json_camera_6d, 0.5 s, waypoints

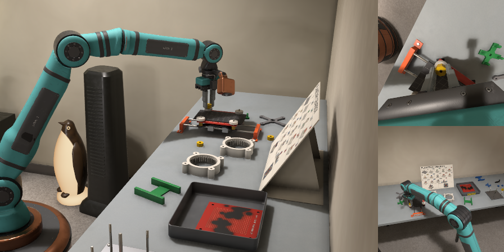R 83 -92 1943, -2 94 35, 82 -19 54, 24. Base. Camera 687, 2 -94 -35
{"arm": {"position": [0.083, -0.092, 1.943], "rotation": [-0.569, -0.300, 0.766, 0.822, -0.189, 0.537], "gripper": 0.024}, "base": [0.000, 0.000, 0.000]}

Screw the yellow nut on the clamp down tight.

{"arm": {"position": [0.083, -0.092, 1.943], "rotation": [0.595, -0.274, 0.756, 0.804, 0.221, -0.552], "gripper": 0.018}, "base": [0.000, 0.000, 0.000]}
